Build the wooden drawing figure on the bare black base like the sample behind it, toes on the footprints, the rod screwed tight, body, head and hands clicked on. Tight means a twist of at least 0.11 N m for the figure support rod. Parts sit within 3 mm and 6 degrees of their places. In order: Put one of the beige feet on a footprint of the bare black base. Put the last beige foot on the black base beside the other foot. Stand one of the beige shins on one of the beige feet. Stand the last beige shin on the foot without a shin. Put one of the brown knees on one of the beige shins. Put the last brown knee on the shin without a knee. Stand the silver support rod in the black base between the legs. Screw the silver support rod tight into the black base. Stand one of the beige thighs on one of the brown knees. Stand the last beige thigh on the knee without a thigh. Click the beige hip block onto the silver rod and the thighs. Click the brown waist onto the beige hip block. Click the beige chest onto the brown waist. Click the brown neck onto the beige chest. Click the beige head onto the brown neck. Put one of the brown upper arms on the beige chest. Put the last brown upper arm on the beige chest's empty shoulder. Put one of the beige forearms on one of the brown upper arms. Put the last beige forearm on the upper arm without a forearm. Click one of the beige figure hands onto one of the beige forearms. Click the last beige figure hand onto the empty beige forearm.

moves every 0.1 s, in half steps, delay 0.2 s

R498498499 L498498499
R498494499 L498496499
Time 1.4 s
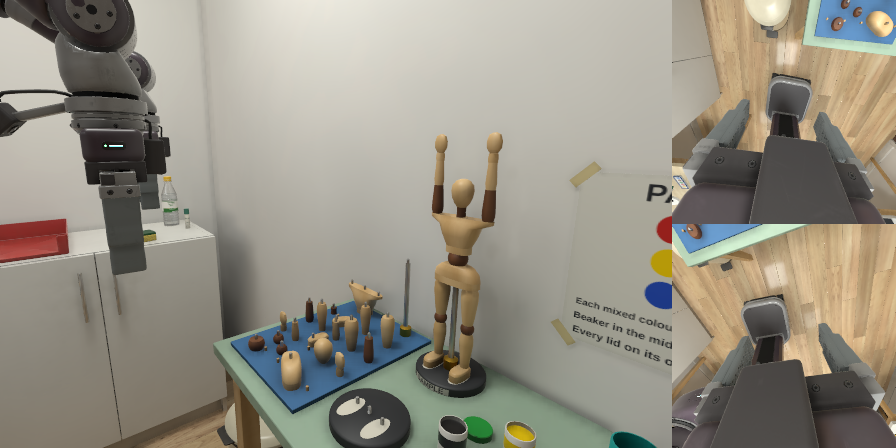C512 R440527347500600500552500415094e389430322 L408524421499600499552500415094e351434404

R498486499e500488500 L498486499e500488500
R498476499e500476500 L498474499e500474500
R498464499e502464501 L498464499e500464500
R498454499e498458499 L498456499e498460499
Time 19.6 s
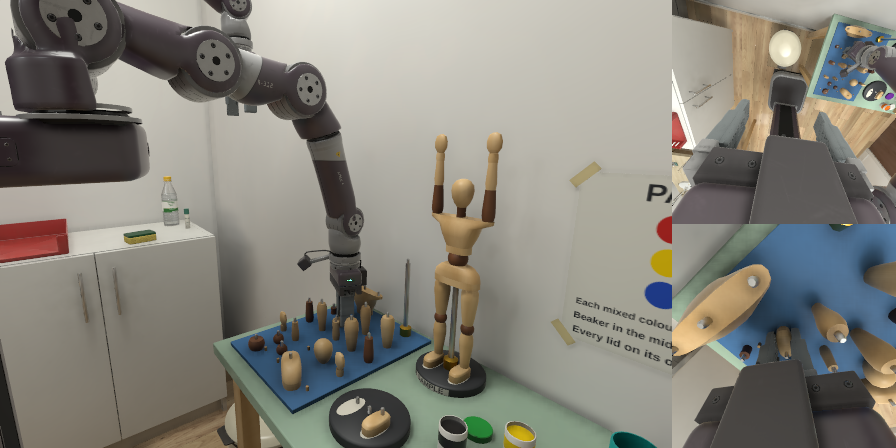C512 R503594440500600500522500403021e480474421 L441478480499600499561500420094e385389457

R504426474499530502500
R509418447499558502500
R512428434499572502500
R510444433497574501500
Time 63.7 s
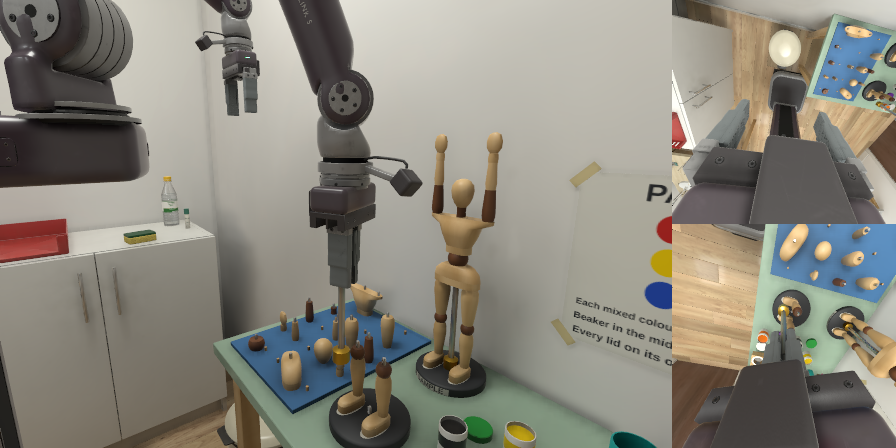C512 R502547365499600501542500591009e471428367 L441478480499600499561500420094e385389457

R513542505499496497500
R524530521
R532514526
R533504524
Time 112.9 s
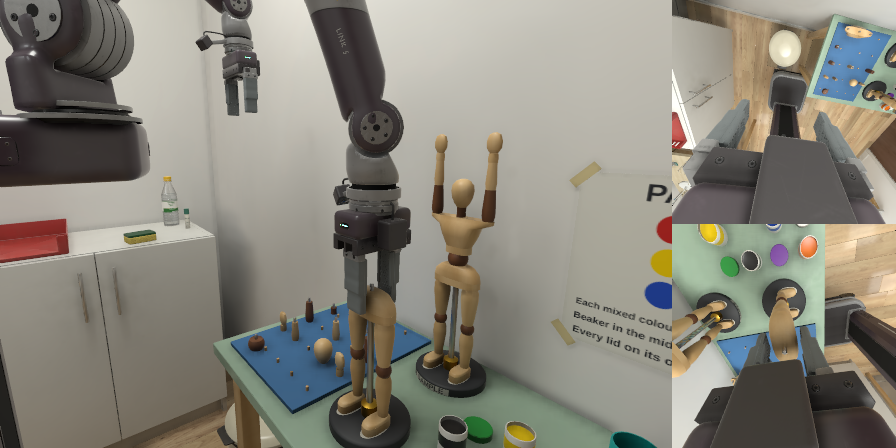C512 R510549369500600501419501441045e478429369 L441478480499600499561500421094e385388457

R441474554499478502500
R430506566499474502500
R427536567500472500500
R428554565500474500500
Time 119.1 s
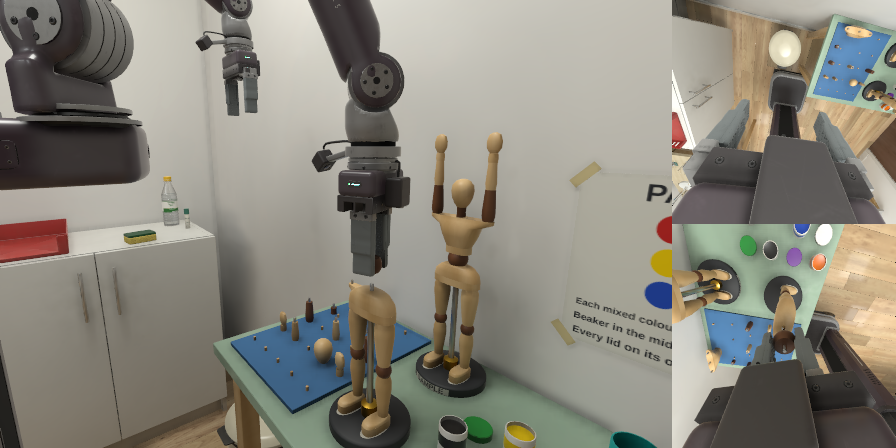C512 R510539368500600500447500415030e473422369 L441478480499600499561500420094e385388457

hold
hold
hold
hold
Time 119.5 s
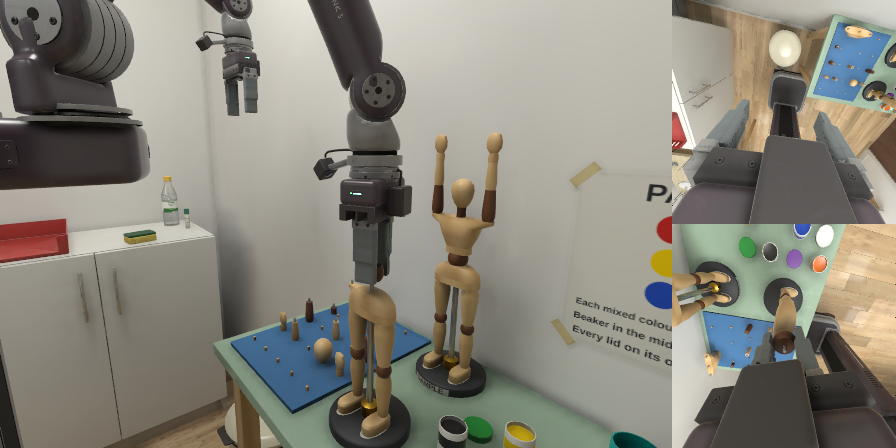C512 R510540368500600500447500415030e474423369 L441478480499600499561500420094e385388457

R497498501
hold
hold
R495496502
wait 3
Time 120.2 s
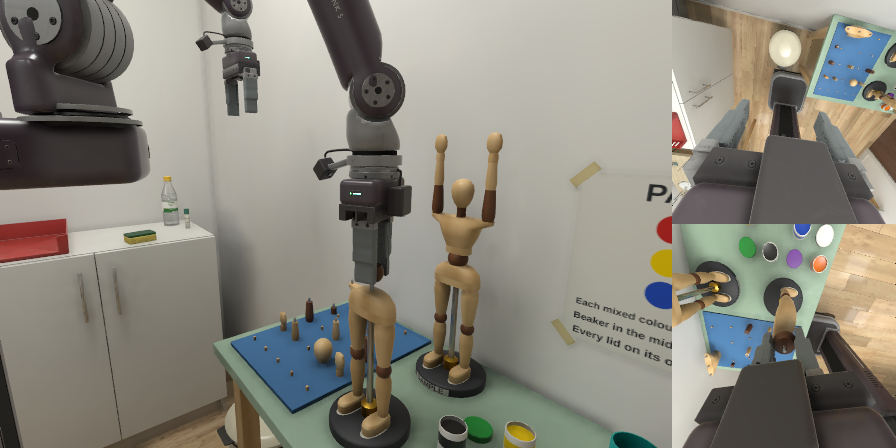C512 R509540369500600500447500415030e474423369 L441478480499600499561500420094e385388457

R500502500
R500506500503500499500
R498510499
R497512501
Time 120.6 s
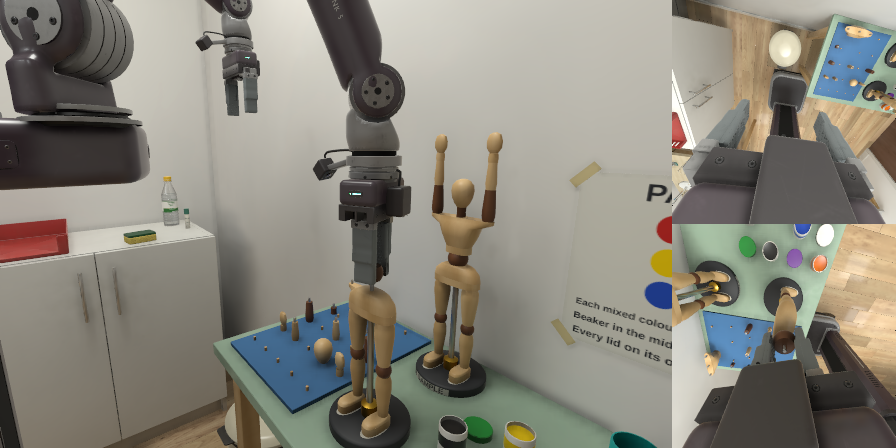C512 R510541369500600500447500415030e474424369 L441478480499600499561500420094e385388457

R497508501
hold
hold
hold
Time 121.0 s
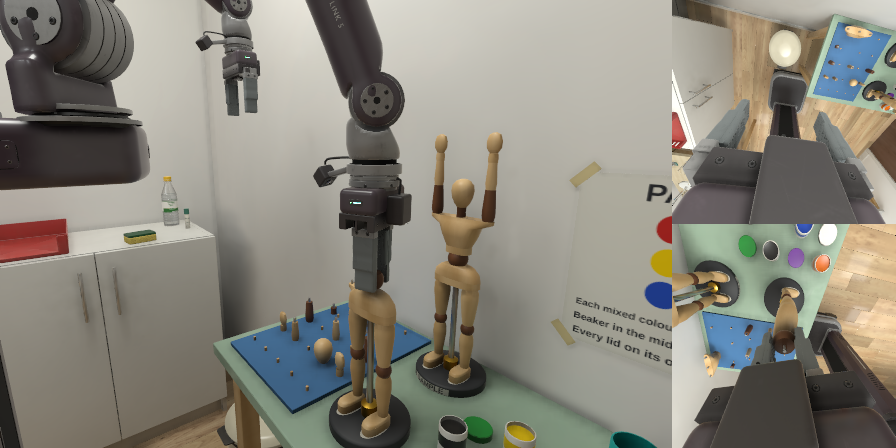C512 R510543369500600501447501415030e475425369 L441478480499600499561500420094e385388457

R497504501
R497510501
R497514501
R496514500
hold
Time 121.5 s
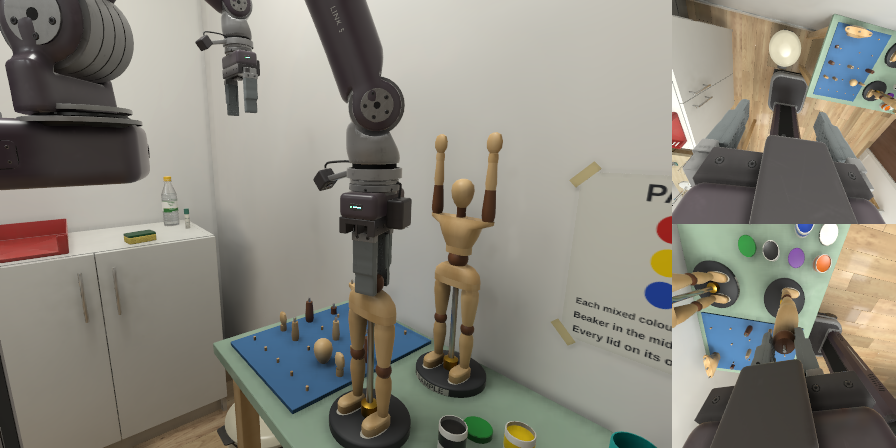C512 R510545368501600501447501415030e476427369 L441477480499600499561500420094e385388457

hold
R496504500
R496496500
R496494500
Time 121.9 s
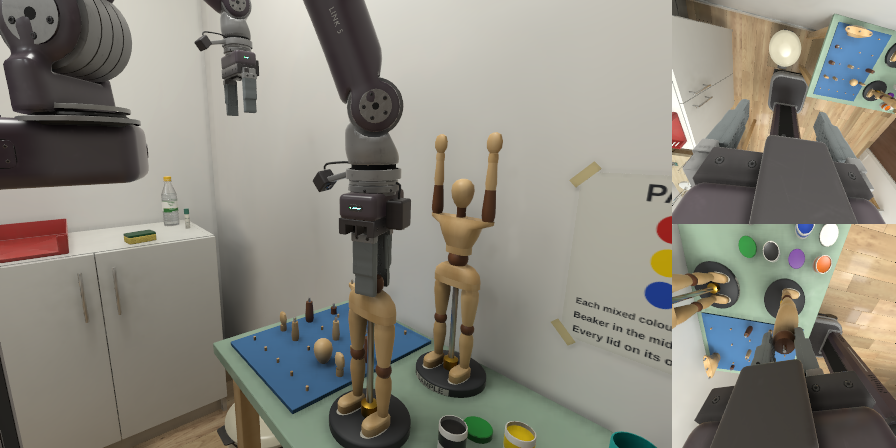C512 R510545368501600501447501415030e476427369 L441478480499600499561500420094e385388457

hold
hold
R496496500500500500511
R497494501
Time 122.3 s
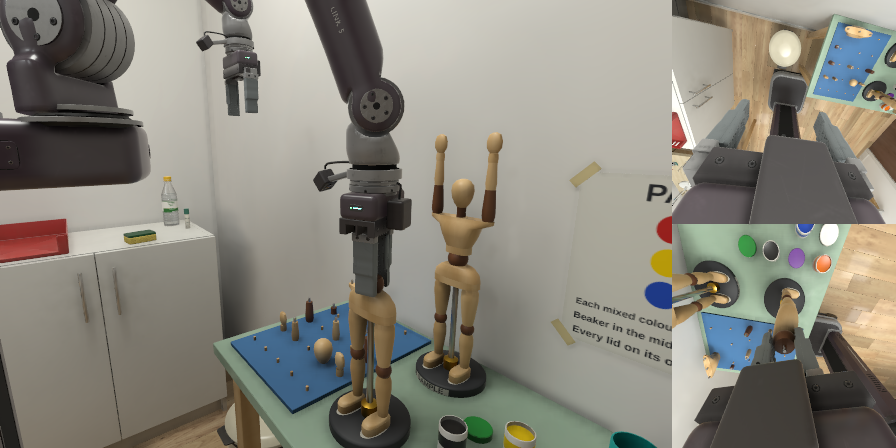C512 R510545368501600501447501415030e476426369 L441478480499600499561500420094e385388457

R497470503
R498446510500502500508
R501438539500506500500
R503452572500508500500
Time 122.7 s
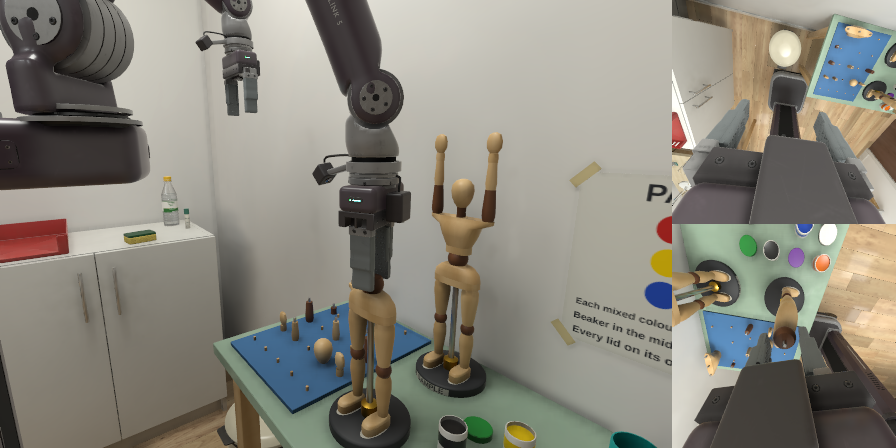C512 R510539369501600501447501415049e473422370 L441478480499600499561500420094e385388457

R504484595501510498500
R507516604503512497500
R506538606503514497500
R506546606503514497500
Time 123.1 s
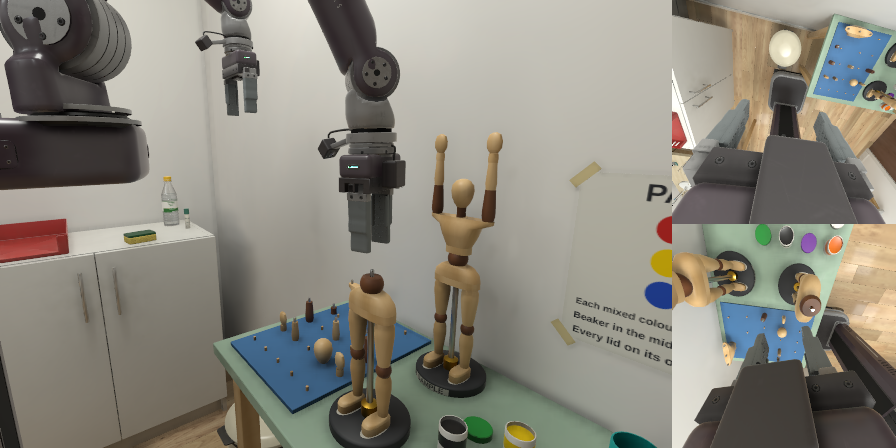C512 R511536390502600501440502420049e472420380 L441478480499600499561500420094e385388457

R504548606503512497500
R505550604503512497500
R505550604505512498500
R505550604505512498500
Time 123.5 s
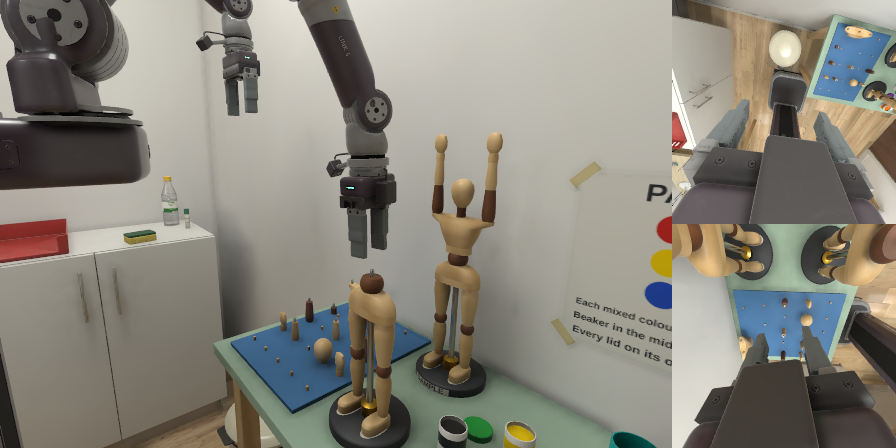C512 R512545409504600502433504426049e475430394 L441478480499600499561500420094e385388457

R505550604503512497500
R505550604503512497500
R505550604506514496500
R506550602506514496500
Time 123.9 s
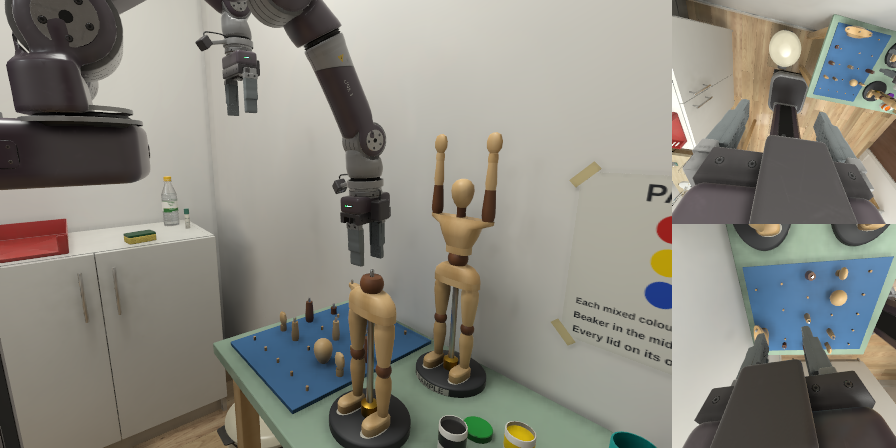C512 R514557434505600503426506433049e476442408 L441478480499600499561500420094e385388457

R505554599503512497500
R503558588503510497500
R501558555
R500552522
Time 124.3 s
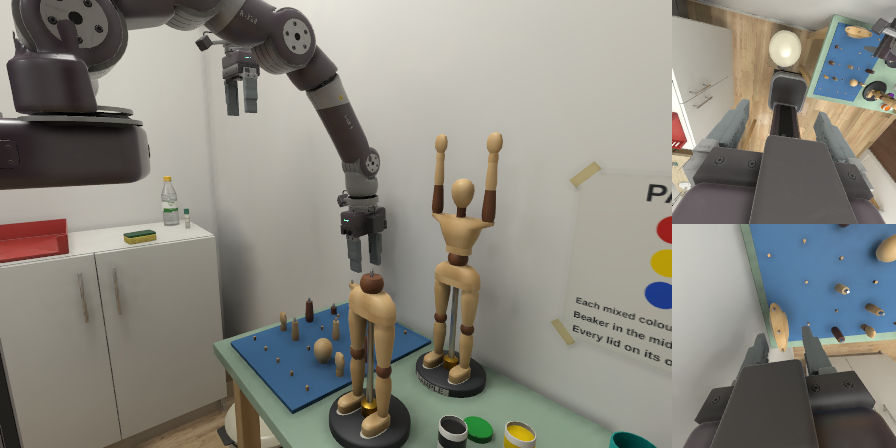C512 R515569454507600504421508440049e475459419 L441478480499600499561500420094e385388457

R498532504
R498512499
hold
R498500499
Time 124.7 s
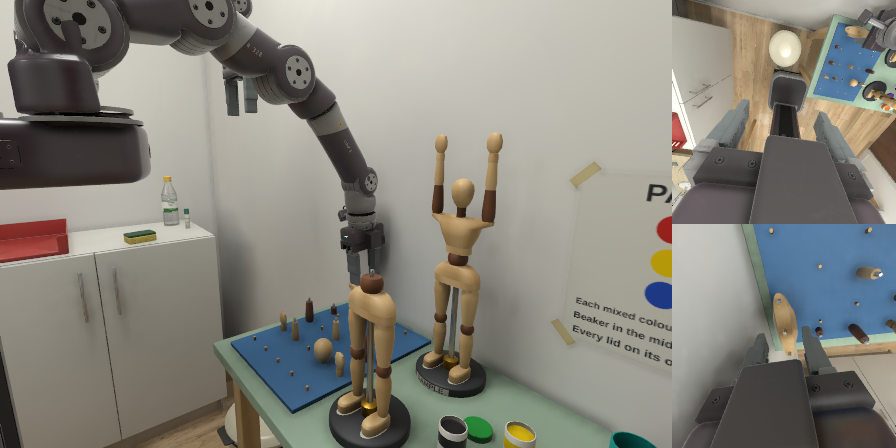C512 R515574455507600505421509440049e475467420 L441478480499600499561500420094e385388457

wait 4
R499498497
hold
R499498497
hold
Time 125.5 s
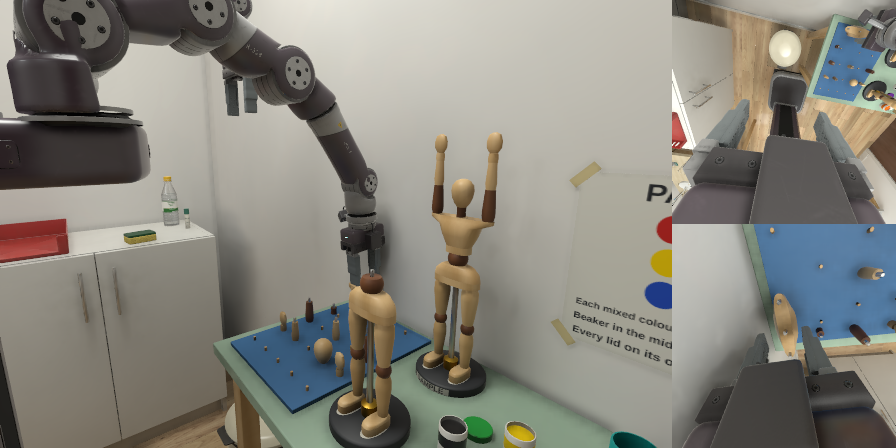C512 R515575455507600505421509440049e475467420 L441478480499600499561500420094e385388457

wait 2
R498516499
R498536499
R498550499
R498552499
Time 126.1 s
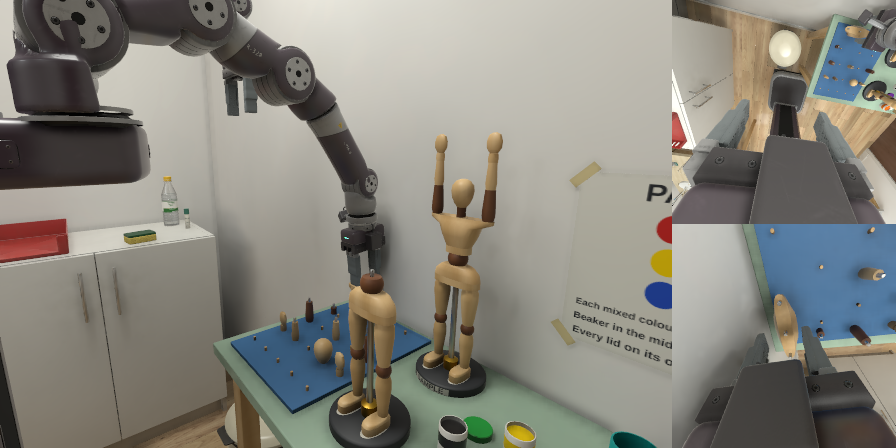C512 R515578455507600505421509440049e475471420 L441478480499600499561500420094e385388457

R498544499
R498530499
R498514499
hold
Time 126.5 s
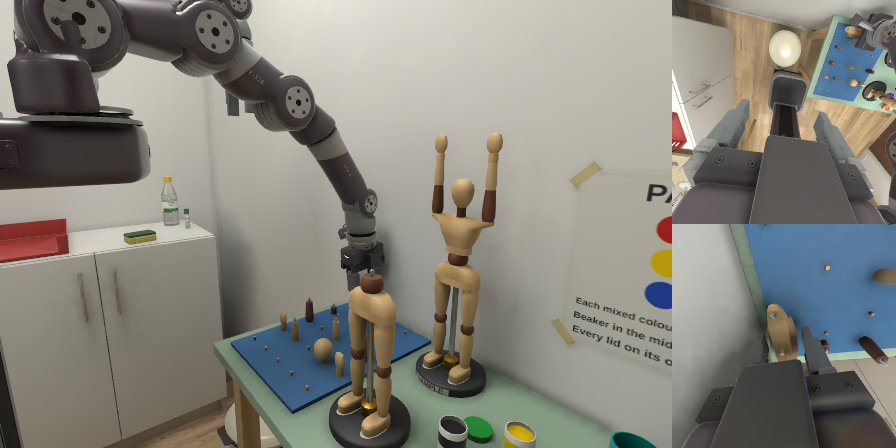C512 R515587455507600505421508440049e474482420 L441478480499600499561500420094e385388457

hold
R498498499500502500460
R498498499500502500460
R497500497500500500463
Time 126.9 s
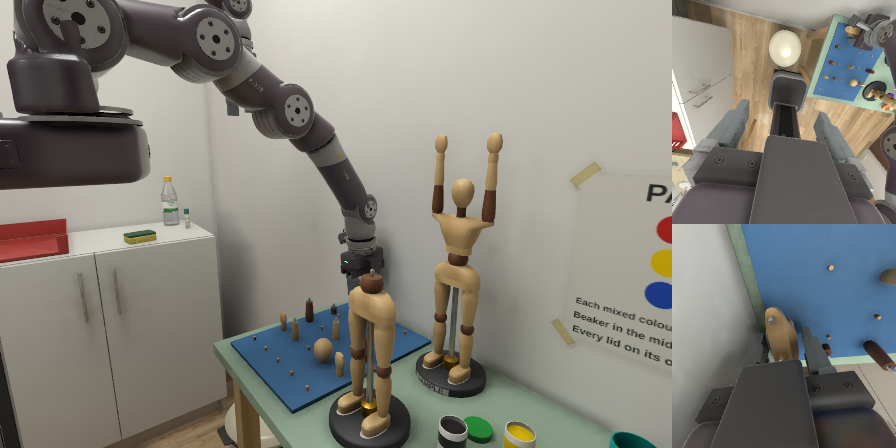C512 R515588455507600505420509440037e474482420 L441478480499600499561500420094e385388457

hold
R499494497
R498474499
R499448493
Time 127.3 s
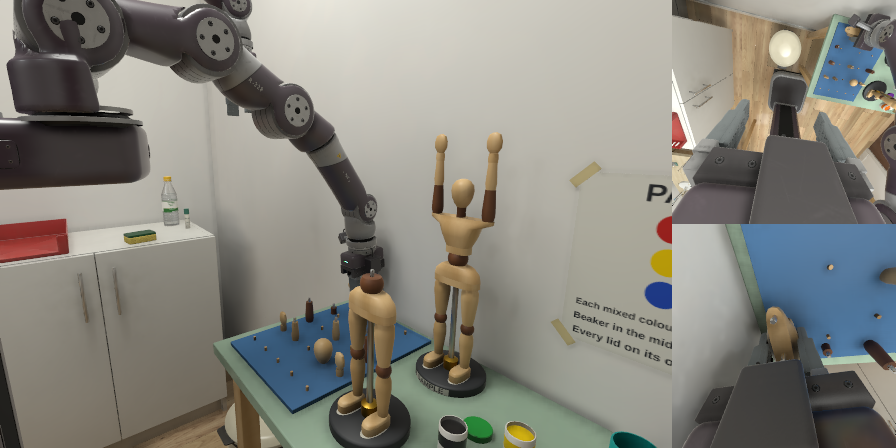C512 R515588455507600505420509440037e474482420 L441478480499600499561500420094e385388457

R495434459
R492432425
R490434407
R493436406
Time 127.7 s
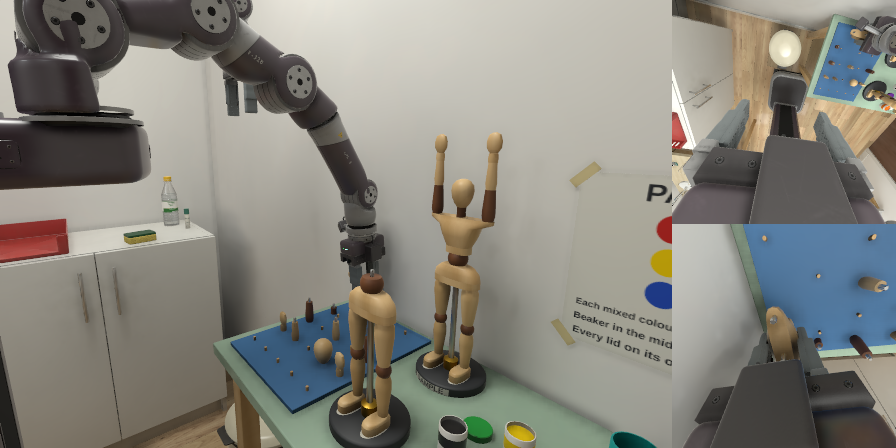C512 R515577447508600506420510440037e476465417 L441478480499600499561500420094e385388457

R492436408499502502500
R492436410
R492436410
R492436410
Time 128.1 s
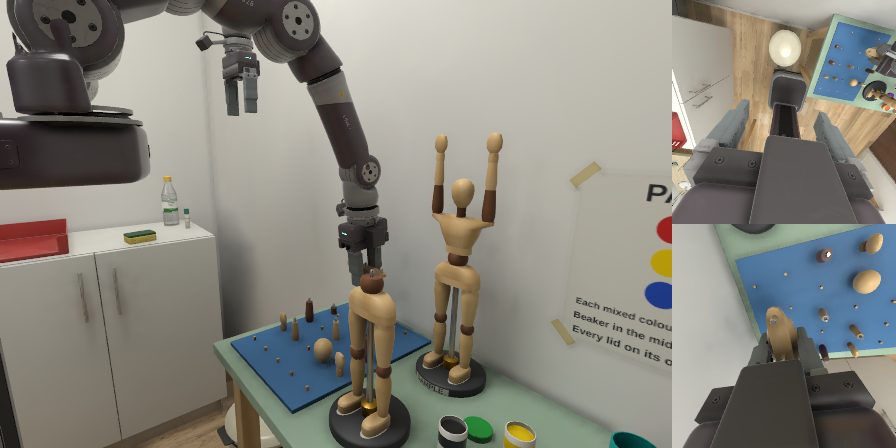C512 R513564428508600506420510441037e477447406 L441478480499600499561500420094e385388457

R492436410
R492438410
R493436411
R492436410
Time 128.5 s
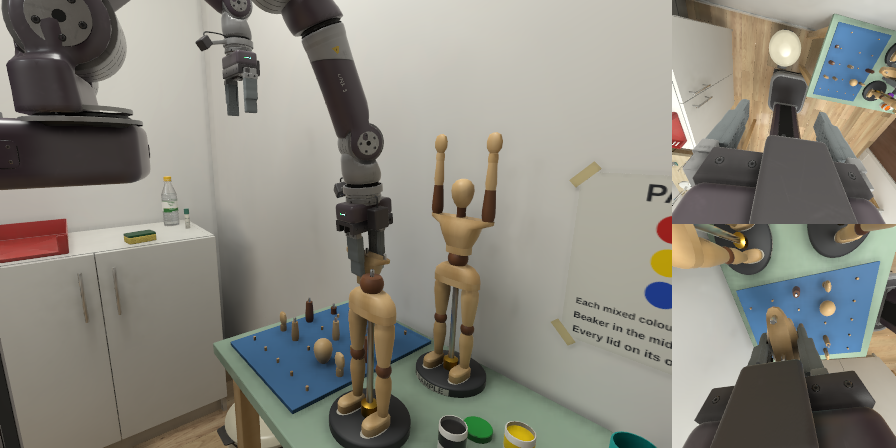C512 R512551409508600506420510441037e476433393 L441478480499600499561500420094e385388457

R492438410
R492438410
R492440408497502501500
R490442407
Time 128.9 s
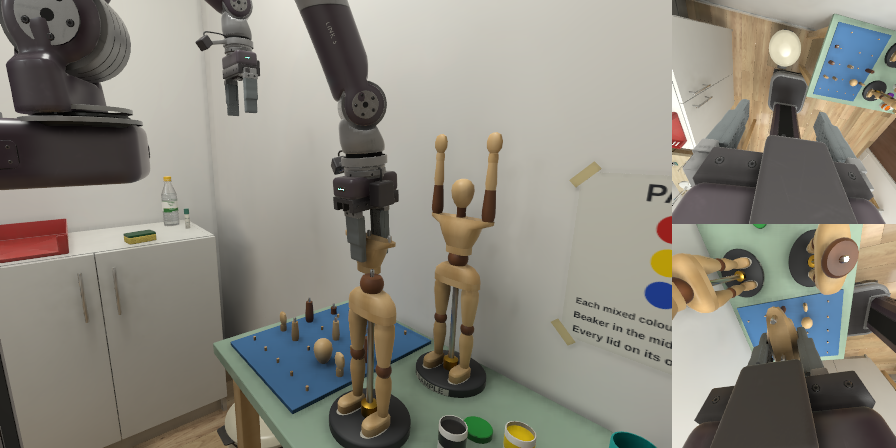C512 R511538390507600506420510441037e471421380 L441478480499600499561500420094e385388457

R492446410
R492454419
R494484446
R497512475
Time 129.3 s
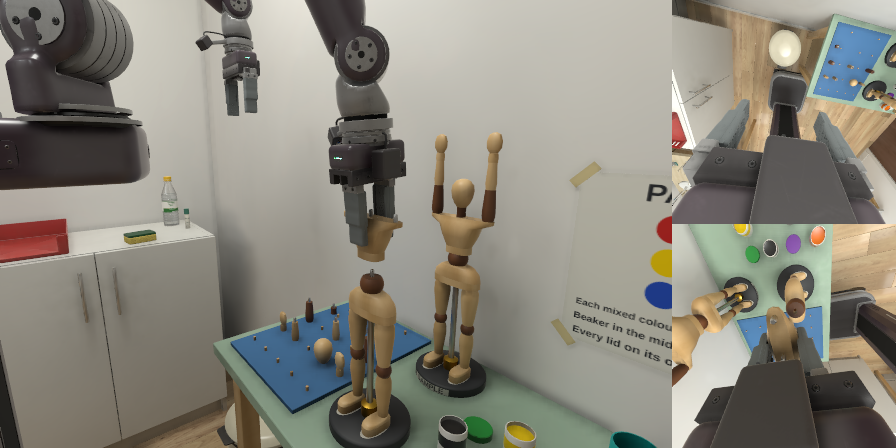C512 R510527370507600506419509442037e466413370 L441478480499600499561500420094e385388457

R499516493
R499506497
hold
hold
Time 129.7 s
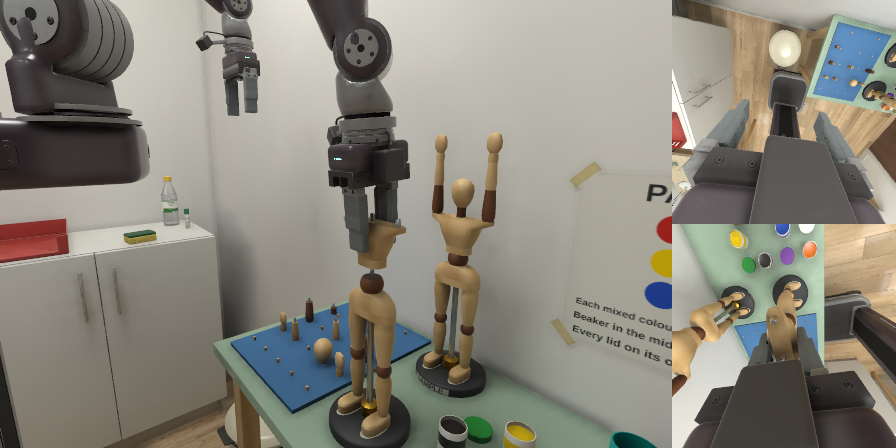C512 R510530369507600505419509441037e467415368 L441478480499600499561500420094e385388457

hold
hold
hold
hold
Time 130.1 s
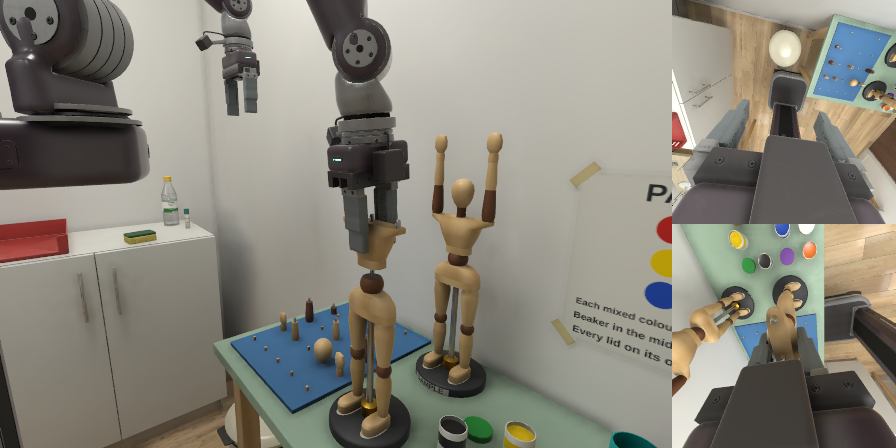C512 R510530368507600505419509441037e467415368 L441478480499600499561500420094e385388457

hold
hold
R495496502
hold
hold
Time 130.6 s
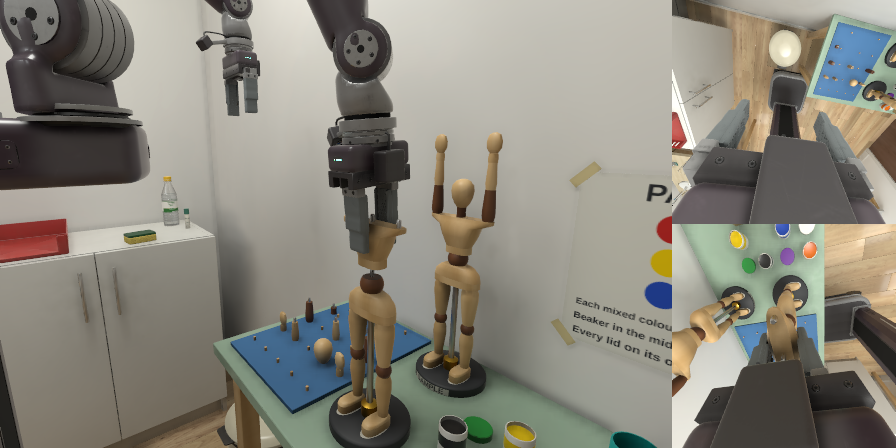C512 R510530368507600505419509441037e467415368 L441478480499600499561500420094e385388457

hold
R500502500
R500504500499502502500
R499508502
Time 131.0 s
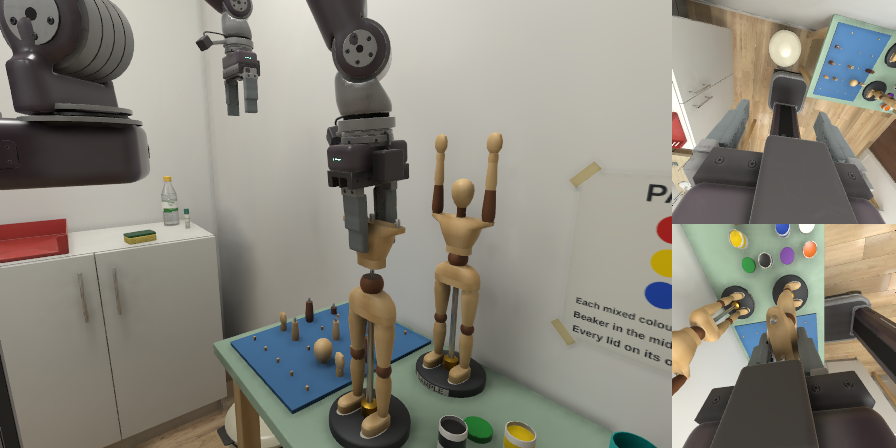C512 R510530369507600505419509441037e467415368 L441478480499600499561500420094e385388457

R497512501
hold
R496506500
hold
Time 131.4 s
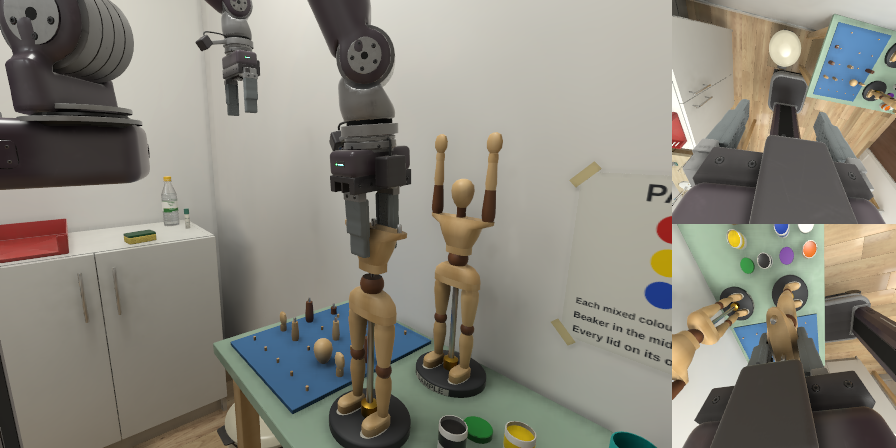C512 R510531369506600505419508442037e468416368 L441478480499600499561500420094e385388457

hold
R498498499
R496492498
R498490499
hold
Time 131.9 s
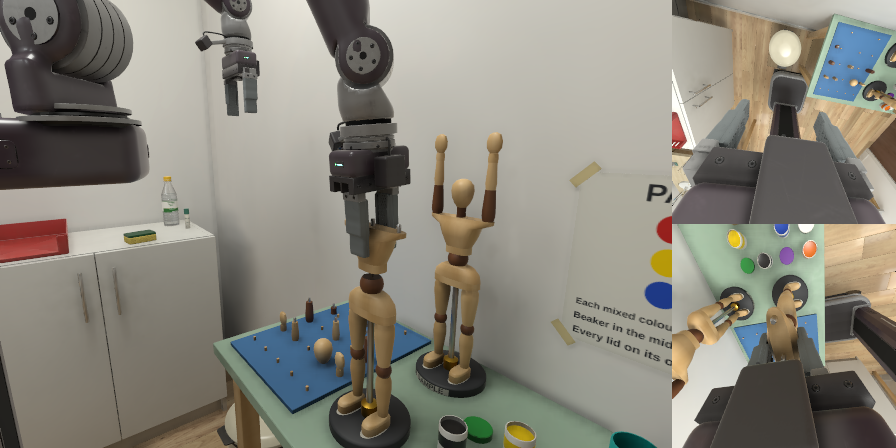C512 R510531369506600505419508442037e468416368 L441478480499600499561500420094e385388457

hold
hold
hold
R496498500
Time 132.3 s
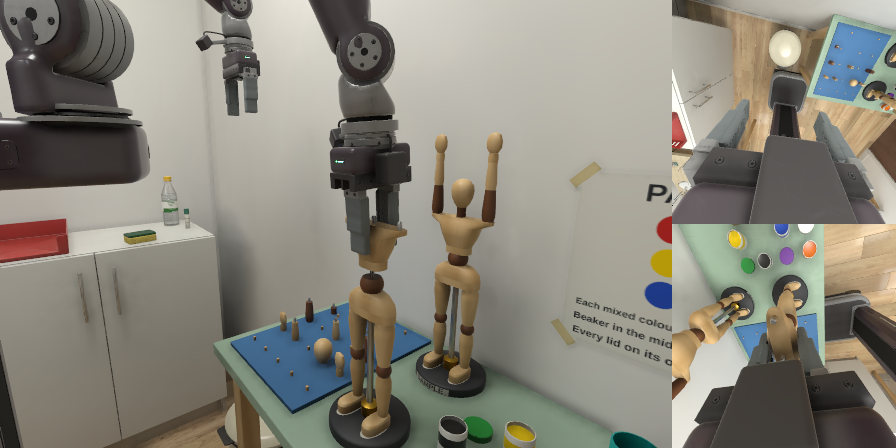C512 R510530369506600505419508442037e468416368 L441478480499600499561500420094e385388457

R496500498
R496506498
R496510500
R496506500
hold
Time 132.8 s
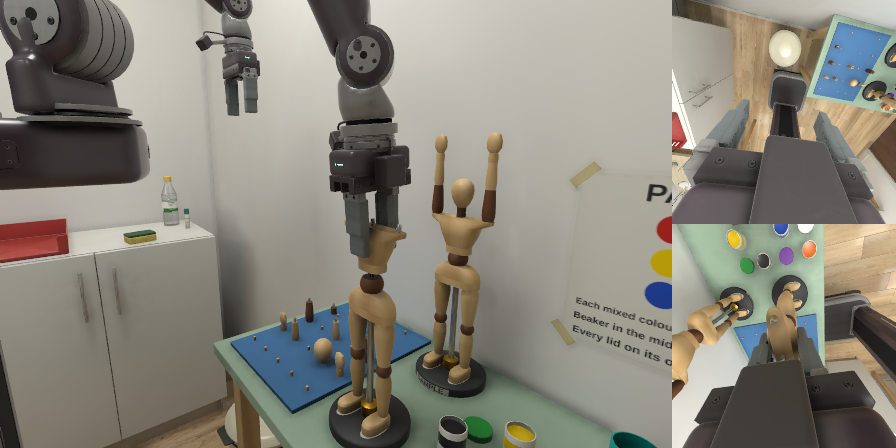C512 R510532369506600505419508442037e468417368 L441478480499600499561500420094e385388457

hold
R498504499
R497510501
R497512501
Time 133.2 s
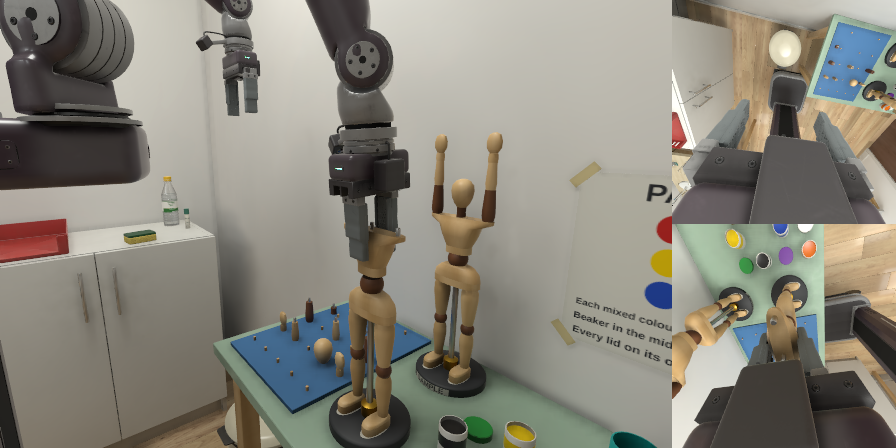C512 R510533369506600505419508442037e469417368 L441478480499600499561500420094e385388457

R497512501
R497512501
hold
R497504501e493506501
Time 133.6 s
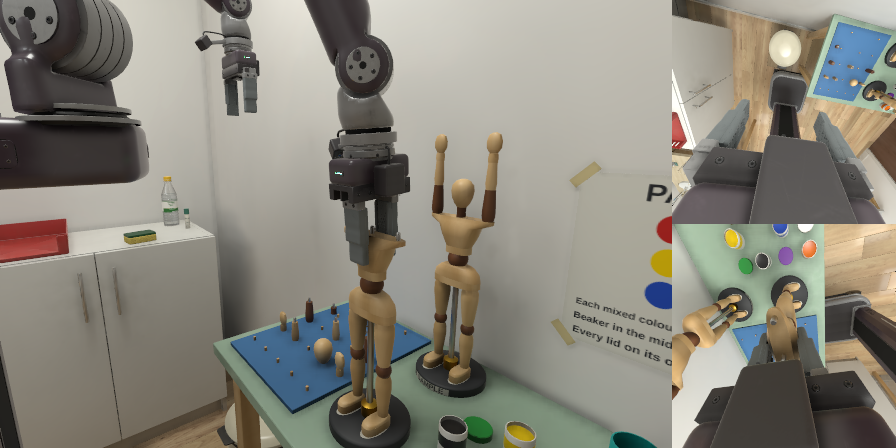C512 R510534369506600504419508442037e470418368 L440478480499600499561500420094e385388457

R497496501
R497494501
hold
hold
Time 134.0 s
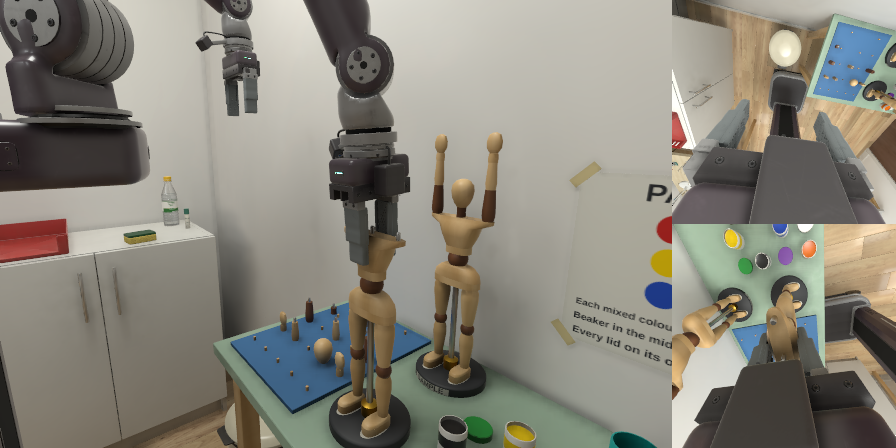C512 R510534369506600504419507442037e468418368 L441478480499600499561500420094e385389457

R496496500499500497510
R497494501501500498508
R497472501
R497446503500500500500
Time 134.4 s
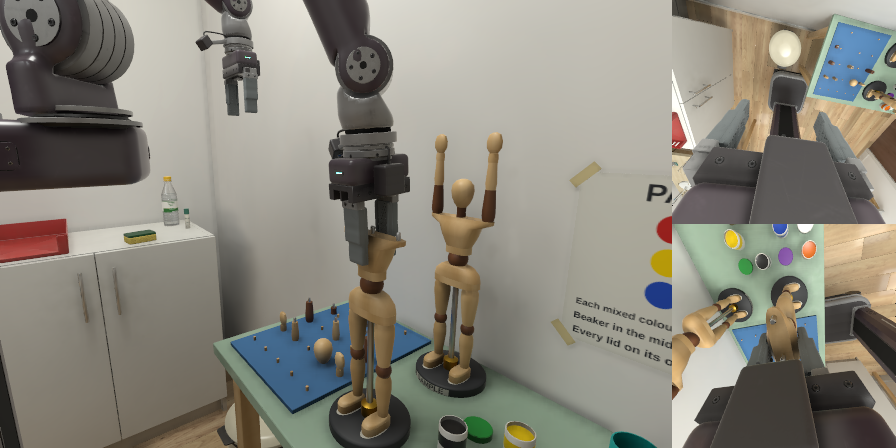C512 R510533369506600504419508442046e468418368 L441478480499600499561500420094e385389457

R490426520
R482422544499502502482
R472446573499504502500
R468482595498504504500
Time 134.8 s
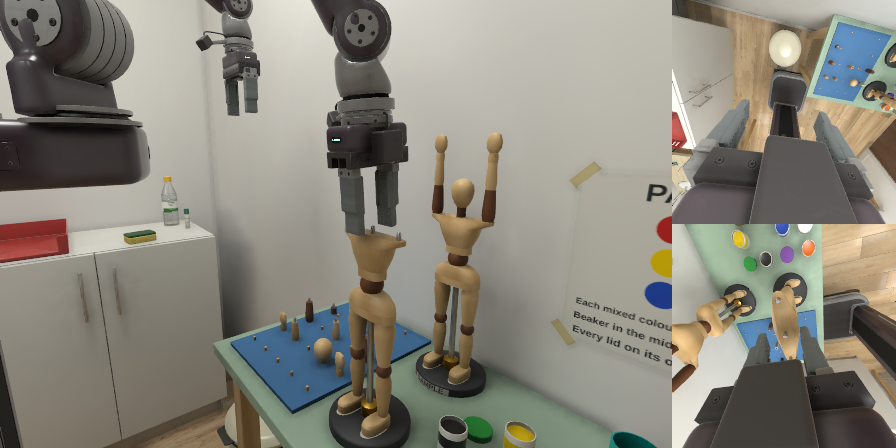C512 R508520373506600504418508443027e461409371 L441478480499600499561500420094e385389457

R470518600498504504500
R476546596501506503500
R481562589501506503500
R480570585501504503500
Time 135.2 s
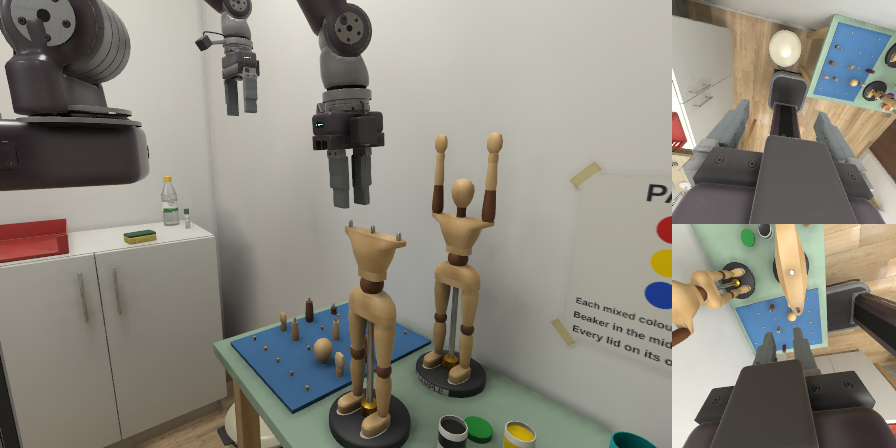C512 R502524395505600502416505446027e459409381 L441478480499600499561500420094e385389457

R481574583502504501500
R482576581502504501500
R484576582502504501500
R486576583502504501500
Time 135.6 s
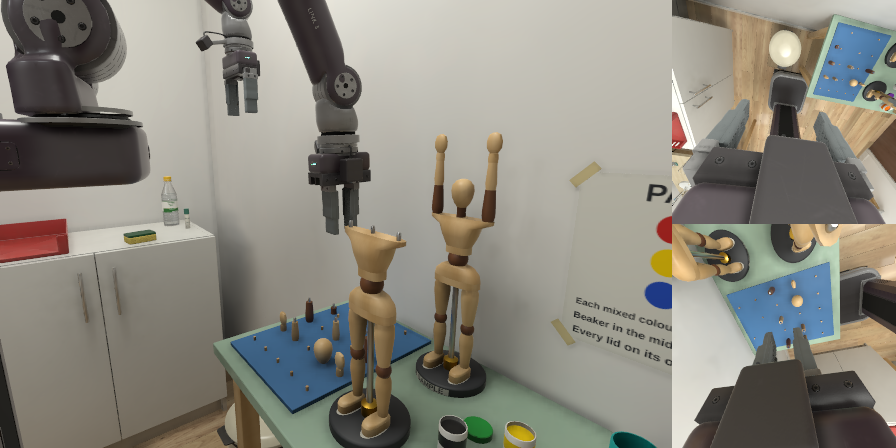C512 R499539412503600501414503449027e466420394 L441478480499600499561500420094e385389457

R488576582502504501500
R491574581502504501500
R493576581499504502500
R494576582500504500500
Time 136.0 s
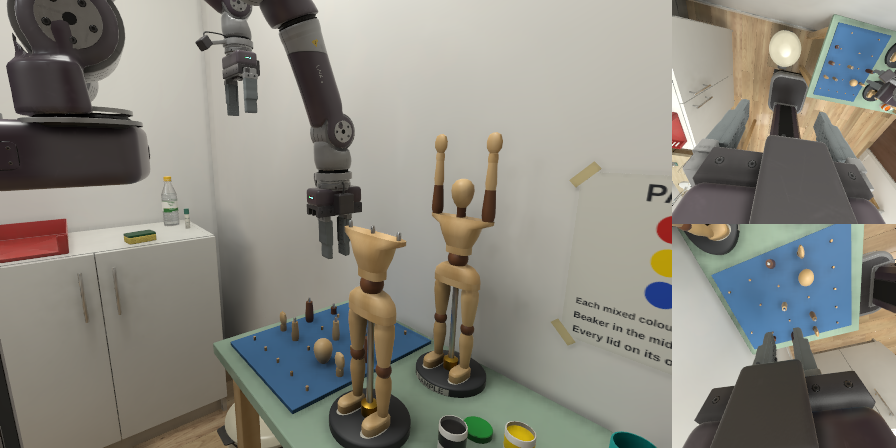C512 R497553427502600501413502451027e469435407 L441478480499600499561500420094e385389457

R494576582502504501500
R497576581502504501500
R497578575502504501500
R497580566502504501500
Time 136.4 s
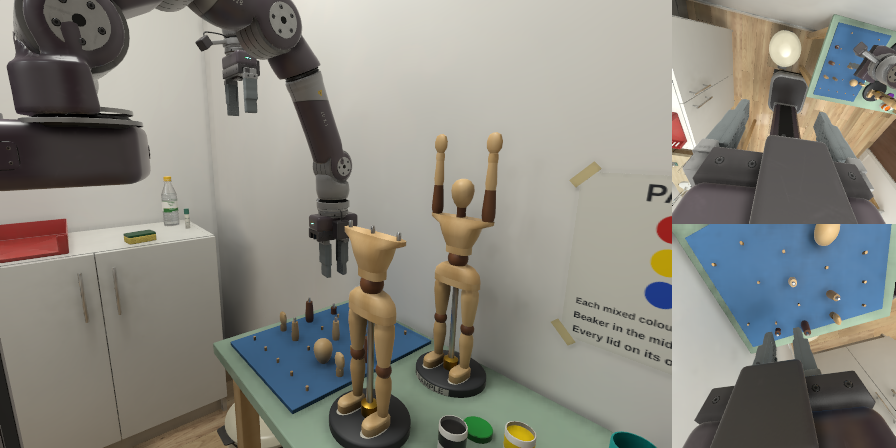C512 R497569445500600500411500454027e469453419 L441478480499600499561500420094e385389457

R496570542
R498554516
R499530502
R498512499
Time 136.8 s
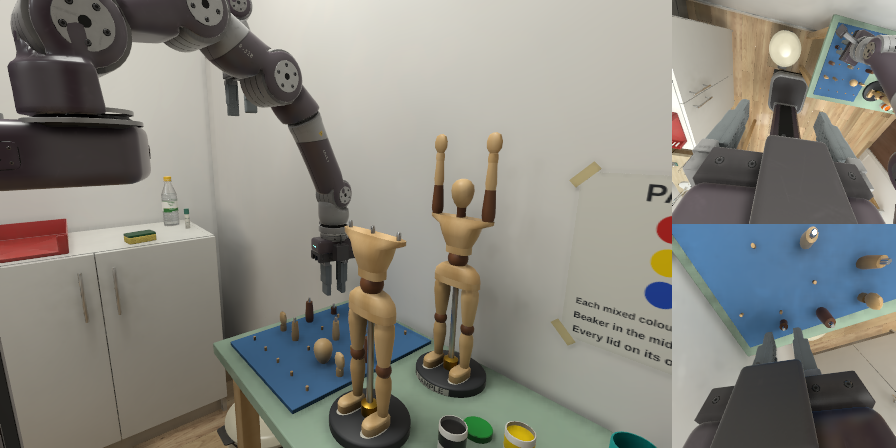C512 R496584454500600500411499455027e468470424 L441478480499600499561500420094e385388457

hold
hold
hold
hold
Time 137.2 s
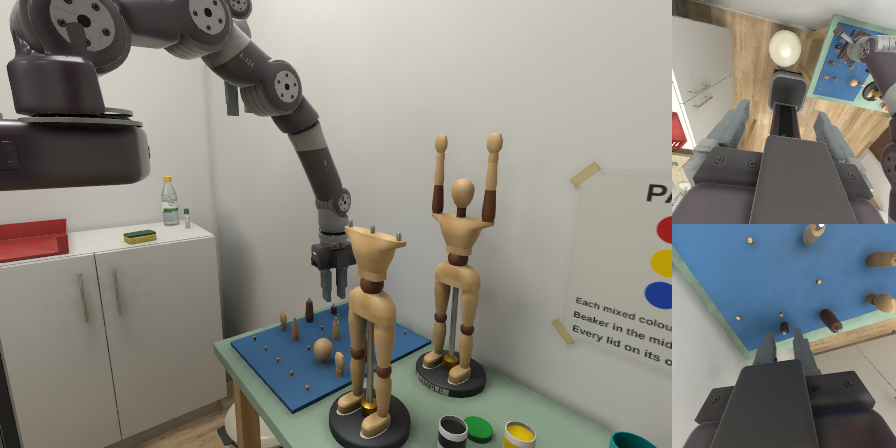C512 R496586454500600500411500455027e468472424 L441478480499600499561500420094e385389457

R499500497
hold
R499500497
hold
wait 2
